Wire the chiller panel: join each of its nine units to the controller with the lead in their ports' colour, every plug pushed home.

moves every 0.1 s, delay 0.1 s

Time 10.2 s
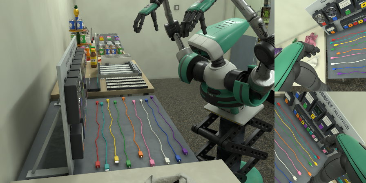C519 R513537602500600500414500448096t515488623i521606624m504606625r487607622l472604602e557543675 L555532508500600500585500553096t515512623i521394624m504394625r487393622l472396602e625546491

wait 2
R500501500 L500501500
Re500496504 Le503497497
Re501493506 Le505495496
Re502491507 Le507493495
R500501500e501491508 L500502500e507493495
Re502489509 L499501499e508491495
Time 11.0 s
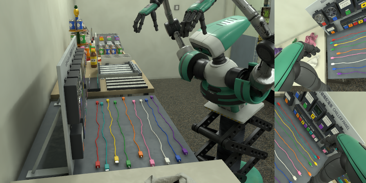C519 R513537602500600500414500448096t515488623i521606624m504606625r487607622l472604602e557541677 L556532508500600500585500553096t515512623i521394624m504394625r487393622l472396602e627544490

Re502487510 Le509490494
R500501500e502486510 Le510489494
R500501500e503485511 Le511487495
Re503484511 Le512487495
R500501500e503483511 Le512486495
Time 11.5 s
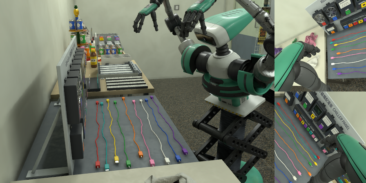C519 R513537602500600500414500448096t515488623i521606624m504606625r487607622l472604602e558534683 L555532508500600500585500553096t515512623i521394624m504394625r487393622l472396602e632538487

Re503482510 Le512485496
Re503482509 Le511485497
Re502483509 Le511486497
R500500500e502483508 Le510486497
Re503483508 Le510485498
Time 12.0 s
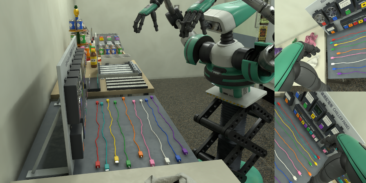C519 R513538602500600500414500448096t515488623i521606624m504606625r487607622l472604602e560525688 L555532508500600500585500553096t515512623i521394624m504394625r487393622l472396602e638530485

Re503483507 Le510485498
R501500500e502483507 Le509485499
R501500500e502482507 Le509485499
Re502482506 L500499500e509484499
R500499501e502482506 Le509484499
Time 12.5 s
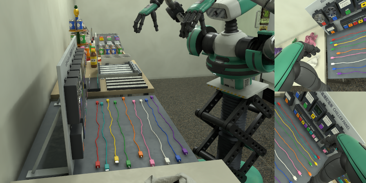C519 R513537602500600500414500448096t515488623i521606624m504606625r487607622l472604602e561515691 L555532508500600500585500553096t515512623i521394624m504394625r487393622l472396602e643522484

Re502482505 Le508484500
Re502483504 Le507486500
Re501486503 L501500500e506489500
Re501489503 Le504491500
R500499500e501492502 L500499500e503493500
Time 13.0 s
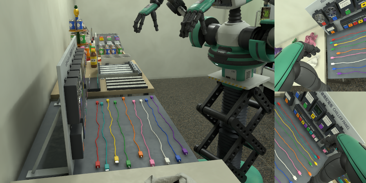C519 R513537602500600500414500448096t515488623i521606624m504606625r487607622l472604602e562506694 L555532508500600500585500553096t515512623i521394624m504394625r487393622l472396602e647515484

Re501494502 Le502494500
R501498500
hold
L501499500
hold
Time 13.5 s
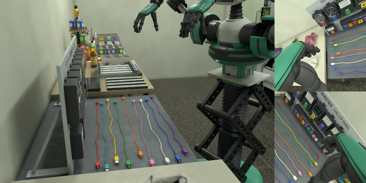C519 R513537602500600500414500448096t515488623i521606624m504606625r487607622l472604602e562503694 L555532508500600500585500553096t515512623i521394624m504394625r487393622l472396602e648512484

hold
hold
B501501498
B506504492
B513508483
B521513473
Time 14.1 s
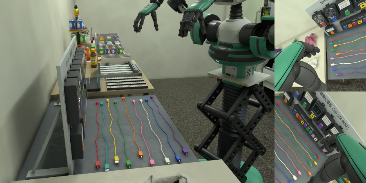C519 R513537603499600500414499450096t515488623i521606624m504606625r487607622l472604602e563503694 L554532508499600499586501552096t515512623i521394624m504394625r487393622l472396602e647512483

B528518464
B534521457
B538523451
R499500500 B540524448
B541525447
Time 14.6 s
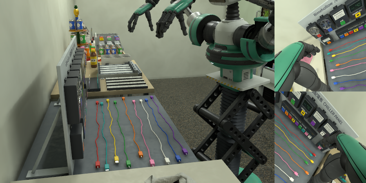C519 R504537603500600500407500463096t515488623i521606624m504606625r487607622l472604602e567503687 L530532504500600500592500538096t515512623i521394624m504394625r487393622l472396602e622512467

B540524449
B537522452
B532520457
B527517465
B520513474
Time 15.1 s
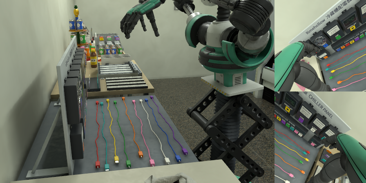C519 R494537606500600500402500480096t515488623i521606624m504606625r487607622l472604602e572503678 L503532503500600500598500521096t515512623i521394624m504394625r487393622l472396602e585512451

B512508484
B505503493
hold
hold
hold
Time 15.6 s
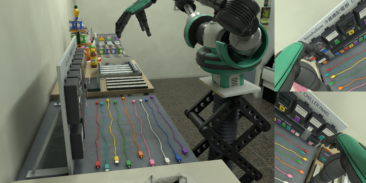C519 R493537608500600500401500484096t515488623i521606624m504606625r487607622l472604602e573503675 L497532505500600500598500517096t515512623i521394624m504394625r487393622l472396602e574512447

hold
hold
Lm500502500
Li498500500m500519499r500511501l500502501
Li496500500m500544485r500542494l502524507
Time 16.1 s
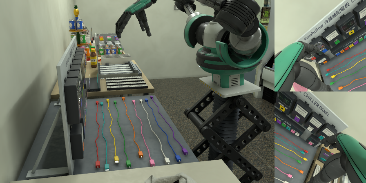C519 R493537608500600500401500484096t515488623i521606624m504606625r487607622l472604602e573503675 L497532505500600500598500517096t515512623i521394624m504395625r487393622l472396602e574512447

Li495500500m502555462r502563467l506554496
Lm502540457r503550448l507561468
Li498500500m502517469l505538455
Ll501511465
Lm500501494l500500486
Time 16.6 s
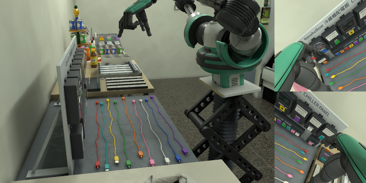C519 R493537608500600500401500484096t515488623i521606624m504606625r487607622l472604602e573503675 L497532505500600500598500517072t515512623i516395624m506456580r490460572l479463570e574512447

Lm500500496r500500495l501500495
Rm500498500 Ll501499497
Ri498500500m500481499r500489501l500498501 Ll500499497
Ri496500500m500456485r500458494l502476507 Ll500499499
Ri495500500m502445462r502437467l506446496
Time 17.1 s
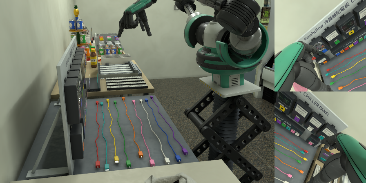C519 R493537608500600500401500484096t515488623i520606624m504594625r487599622l472602603e573503675 L497532505500600500598500517072t515512623i515394624m506456575r490460566l479461560e574512447

Rm502459456r503450448l507439468
Ri498500500m502483469l505462455
Rl501489465
Rm500499494l500500486
Rm500500496r500501495l501500495
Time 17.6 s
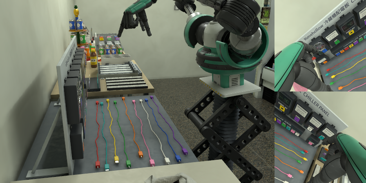C519 R493537608500600500401500484072t515488623i515605624m506544578r490540571l478538564e573503675 L497532505500600500598500517072t515512623i515394624m506456575r490460566l479461560e574512447

R500500501l501501497
R498502506500501500500l500501497
R494505514501502501500r500500499l500501499
R490509523502503502500
R487513531503504502500e498524513
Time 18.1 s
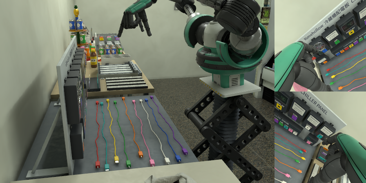C519 R491539612499600501401499486072t515488623i515606624m506544575r490540566l479539560e574505676 L497532505500600500598500517072t515512623i515394624m506456575r490460566l479461560e574512447

R485519538504505502500e496532515
R483526542505505501500e496537516
R483533542506505501500e495541514
R484540540507505500500e493547512
R485547535508504499500
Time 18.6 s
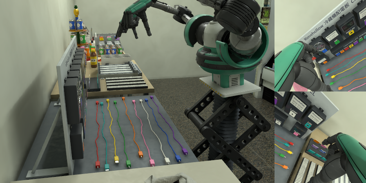C519 R483552633497600509400498495072t515488623i515606624m506544575r490540566l479539560e572523684 L497532505500600500598501517072t515512623i515394624m506456575r490460566l479461560e574512447

R485552527508503499500
R487555517509502499500e486558498 Le500500500
R488556506510501498500e483556492
R490553494511499498500e481555486
R491548483510497499500e480554480
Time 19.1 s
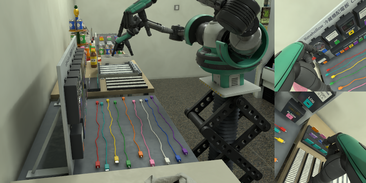C519 R476581643502597524400502499072t515488623i515606624m506544575r490540566l479539560e565552684 L497532505500600500598500517072t515512623i515394624m506456575r490460566l479461560e574512447

R492542474510496500500e480549476
R493535468509495501500e480543473
R495527464509495501500e481537472
R497519463508495502500e483531472
R498512464507495503500e486525474
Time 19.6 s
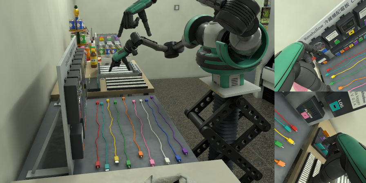C519 R472600628499591540400503491072t515488623i515606624m506544575r490540566l479539560e554577671 L497532505500600500598500517072t515512623i515394624m506456575r490460566l479461560e574512447

R499508469505495503500e489519477
R500505475504496502500e492514482
R501503482e494509487
R500501490501499501500e497505493
R500500497
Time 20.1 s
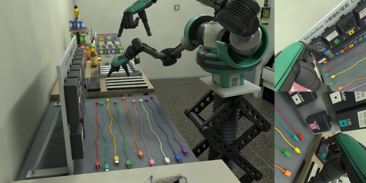C519 R472603615493588547401501484072t515488623i515606624m506544575r490540566l479539560e549586660 L497532505500600500598500517072t515512623i515394624m506456575r490460566l479461560e574512447

hold
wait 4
R501499501
hold
hold
R500501500 L500501499
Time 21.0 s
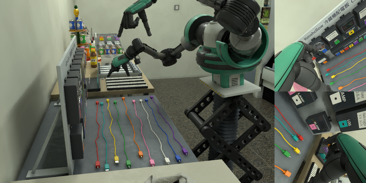C519 R472603615492588547401500484072t515488623i515606624m506544575r490540566l479539560e549587660 L497532505500600500598500517072t515512623i515394624m506456575r490460566l479461560e574512447

R498504500502500500500t500506502i500495502 L499510495497501500500t500494502i500505502
R497507501503500501500t500511502i500489502 L498520491493502501500t500489502i500511502
R496508501503500501500t500511501i500489501 L497528486490503501500t500489501i500511501
R496510502504500501500t500511500i500488500 L497533484489504501500t500489500i500512500
R496511502504500501500t500509499i500490499 L497536483488504501500t500491499i500510499
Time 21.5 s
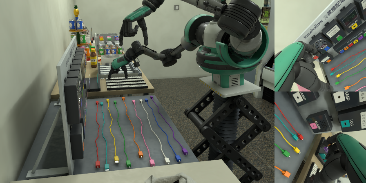C519 R470606615492586551401500484055t515499625i515594626m506544575r490540566l479539560e549587659 L496541500499599489599503514055t515501625i516406626m506456575r490460566l479461560e575515446

R495512502505500500500t500510500i500488500 L497536482488504501500t500490500i500512500e505511493
R494513502505500501500t500512500i500488500 L497537482488504501500t500488500i500512500e506510493
R494514502505500501500t500512500i500488500 L497537482488504501500t500488500i500512500
R493515503505500501500t500510500i500488500 L497537482487504501500t500490500i500512500
R492515503506500501500t500509500i500490500 L497537482487504502500t500491500i500510500
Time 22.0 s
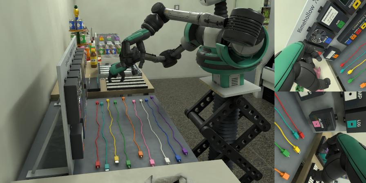C519 R467613617491581558401500484028t515516625i516575625m506544575r490540566l479539560e548588658 L494561489496594467600506505029t515484625i516425625m506456575r490460566l479461560e577521442

R492515503506500501500t500509500i500496500 L497537482488504502500t500491500i500504500
R492514502506500501500t500503499i500495499l500500499 L497537482488504501500t500497499i500505499l500500499
R492514502506500501500t502523493i503475492m500500498r500500498l500500498 L497538482488504501500t502477493i503525492m500500497r500499498l500500498e500509498
R491514503505500501500t499503500i499499500m501500500r500499500l500500499 L496538483488504501500t499497500i499501500m500500499r500499500l500500499
R490513503505500501500t501517496i502487496m500500499r500500499l500500499 L495538484488503501500t501485497i501511497m500500499r500500499
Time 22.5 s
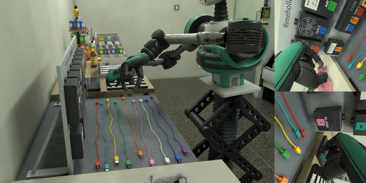C519 R463621619490573567401501485000t516534622i517555622m506544573r490540565l479539559e547590655 L492581479490584447600509496000t516466622i517445622m506456573r490460565l479461559e578529440

R489513503505500501500t499491503i498513504m500500501r500500501l500500501 L494539485489501500500t499509503i498487504m500500502r500500501l500500501
R489513502505500501500 L492539486490500499500m500500501
R489512502505500502500 L490539487490498499500i499490502
R489511503505500502500 L488539490491496499500e473510514
R489511502505500501500i500501500 L486539493492494498500e469510518
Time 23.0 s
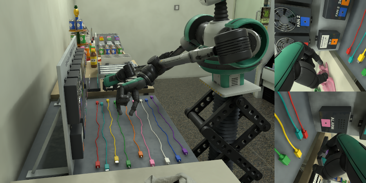C519 R457627620489567574401500485012t515527624i515566626m506544574r490540566l479539559e545591651 L488601471492572432600506494013t515473624i515434625m506456574r490460566l479461559e571535442

R491511502504500500500 L484538495493492497500e466514523
R493510502503500501500 L483538497494491497500e466517526
R496511501 L483539498495491498500e469521528
R497510501501500500500 L485538499495492498500e474524527
R498508500501500500500 L489535499497494498500e480522524
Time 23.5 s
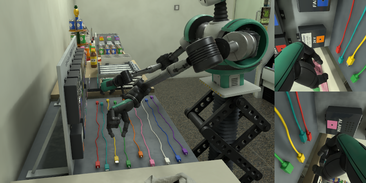C519 R453633621488562578401500485014t515526625i515566626m506544574r490540566l479539559e543593647 L480622468506564423600501509014t515473624i515434625m506456574r490460566l479461559e554543454

R500509500 L494534499498496499500
R500506500 L496526499499498500500
R500505500 L499520500
L500510500
hold
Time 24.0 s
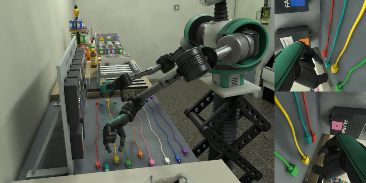C519 R453637621488561578401500485014t515526625i515566626m506544574r490540566l479539559e544594645 L477637467512561422599500515014t515473624i515434625m506456574r490460566l479461559e547553463

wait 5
L500499501
hold
hold
hold
R504505500500498500500 L502505498500499500500
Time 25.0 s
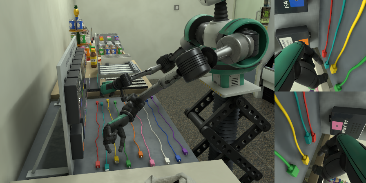C519 R453637621488561578401500485014t515526625i515566626m506544574r490540566l479539559e544594645 L477637468511561422599500514014t515473624i515434625m506456574r490460566l479461559e547554463

R507510499500497500500 L504510495
R507514499500497500500 L504513495
R505514500500498500500 L502513497
R502513500 L501513499
R501511500 L501511500
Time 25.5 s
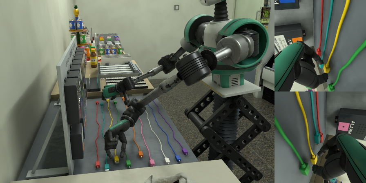C519 R455643621485561578402500481014t515526625i515566626m506544574r490540566l479539560e546595647 L479642466512561422599500515014t515473624i515434625m506456574r490460566l479461559e547557464

R500507500 L500506500
hold
hold
Rt502504500i500496500 Lt501496500i500501500
Rt501506500i500494500 Lt501493500i500504500
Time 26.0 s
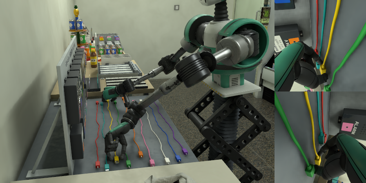C519 R455645621485561578402500481013t514527624i515566626m506544574r490540566l479539559e546596646 L479644466512561422599500515014t514473624i515434625m506456574r490460566l479461559e547559465

Ri500494500
Rt501505500i501493500 Lt501494500i501504500
Rt500504500i501492499 Lt501495500i501505500
Rt501502500i501495499 Lt501495500i501505500
R501501500t501507498i502490497m500500499r500500499l500500499 Lt501494500i501506500
